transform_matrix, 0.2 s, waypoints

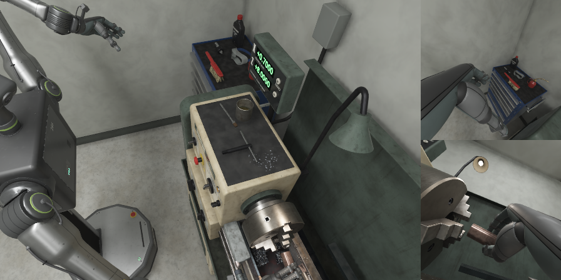R 832 -598 1079, 91 24 -35, 37 -9 92, 31, tips 17 28 148, 24 77 149, 5 77 148, -15 75 145, -33 75 129. L 431 411 1470, 65 -15 -74, -20 -98 2, 114, tips 18 13 147, 25 -124 148, 5 -124 149, -15 -125 145, -33 -123 122. Camera 494 -692 2075, 19 59 -79, 95 -31 1
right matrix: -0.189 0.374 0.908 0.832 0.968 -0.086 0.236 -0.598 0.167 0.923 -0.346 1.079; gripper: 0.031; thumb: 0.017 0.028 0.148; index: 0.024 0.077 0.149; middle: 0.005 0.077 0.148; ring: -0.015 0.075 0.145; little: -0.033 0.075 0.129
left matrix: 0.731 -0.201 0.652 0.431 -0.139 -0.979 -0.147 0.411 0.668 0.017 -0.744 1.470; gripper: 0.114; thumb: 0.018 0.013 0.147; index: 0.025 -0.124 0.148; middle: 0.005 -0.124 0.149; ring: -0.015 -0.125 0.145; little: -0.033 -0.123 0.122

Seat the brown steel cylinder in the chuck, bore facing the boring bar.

right matrix: -0.197 0.374 0.906 0.832 0.965 -0.091 0.247 -0.593 0.175 0.923 -0.343 1.081; gripper: 0.016; thumb: 0.023 0.068 0.134; index: 0.024 0.058 0.142; middle: 0.005 0.070 0.146; ring: -0.015 0.070 0.143
left matrix: 0.730 -0.201 0.653 0.430 -0.138 -0.979 -0.148 0.411 0.669 0.018 -0.743 1.470
